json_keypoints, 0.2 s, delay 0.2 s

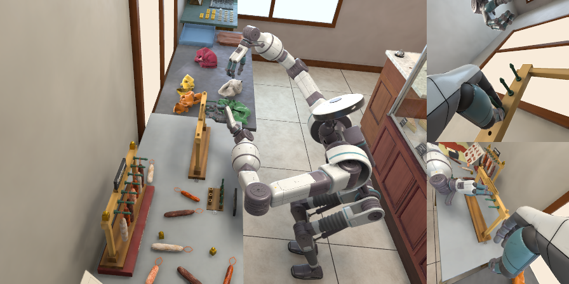R 656 -454 345, 0 0 -100, 70 72 0, 37, tips 22 29 153, 30 87 155, 6 86 154. L 795 -141 262, 99 -11 3, 9 64 -77, 0, tips 22 -47 152, 24 -72 156, 9 -56 79. Base. Camera 758 1468 1332, 0 -78 -62, -100 -6 8
{"right": {"points": [655.9, -454.3, 465.3, 636.1, -474.6, 345.3, 675.6, -433.8, 345.3], "thumb": [21.6, 29.3, 153.4], "index": [30.4, 86.9, 155.1], "middle": [5.6, 86.2, 154.2]}, "left": {"points": [675.4, -127.2, 258.2, 795.5, -134.2, 253.9, 793.6, -146.9, 269.3], "thumb": [21.6, -47.0, 152.0], "index": [24.5, -71.8, 155.9], "middle": [8.8, -56.0, 78.8]}, "base": [0.0, 0.0, 0.000]}

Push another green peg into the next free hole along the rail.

{"right": {"points": [657.2, -454.3, 464.6, 637.3, -474.6, 344.6, 676.8, -433.8, 344.6], "thumb": [21.8, 29.4, 153.4], "index": [30.3, 86.9, 155.1], "middle": [5.7, 86.2, 154.2]}, "left": {"points": [675.1, -127.5, 258.1, 795.7, -131.1, 249.6, 792.8, -150.7, 273.3], "thumb": [21.3, -34.2, 152.8], "index": [23.4, -82.3, 154.3], "middle": [8.8, -57.0, 82.8]}, "base": [0.1, 0.0, 0.000]}
